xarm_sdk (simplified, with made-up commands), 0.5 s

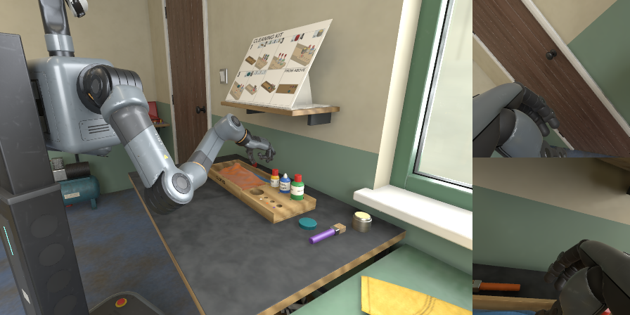R 541 -374 117, 39 13 -91, 66 -73 18, 38, tips 16 19 124, 26 74 125, 6 74 125, -13 40 67. L 432 262 94, 47 18 -86, -81 -30 -50, 25, tips 17 -26 123, 25 -67 124, 6 -67 124, -14 -67 121. Camera -308 -841 417, 79 54 -29, 56 -83 -1
right.set_servo_cartesian([540.5, -373.7, 117.1, 168.7, -22.0, 46.6])
right.set_gripper_position(338)
right.move_thumb(16.4, 19.2, 123.8)
right.move_index(26.0, 73.7, 125.0)
right.move_middle(5.6, 74.0, 124.7)
right.move_ring(-13.1, 40.0, 66.5)
left.set_servo_cartesian([432.1, 261.7, 93.8, -149.8, 0.2, -69.6])
left.set_gripper_position(221)
left.move_thumb(16.9, -25.9, 123.4)
left.move_index(25.4, -67.5, 124.4)
left.move_middle(5.6, -67.4, 124.4)
left.move_ring(-14.4, -67.4, 120.8)

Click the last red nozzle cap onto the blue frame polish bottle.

right.set_servo_cartesian([602.5, -305.8, 105.3, 168.7, -25.1, 35.5])
right.set_gripper_position(302)
right.move_thumb(16.5, 21.7, 123.8)
right.move_index(25.9, 72.4, 125.0)
right.move_middle(5.6, 71.9, 124.7)
right.move_ring(-13.1, 40.0, 67.5)
left.set_servo_cartesian([432.2, 261.7, 93.5, -149.8, 0.2, -69.6])
left.set_gripper_position(220)
left.move_thumb(17.0, -25.6, 123.7)
left.move_index(26.0, -68.0, 124.8)
left.move_middle(5.6, -67.8, 124.3)
left.move_ring(-14.3, -67.7, 120.9)
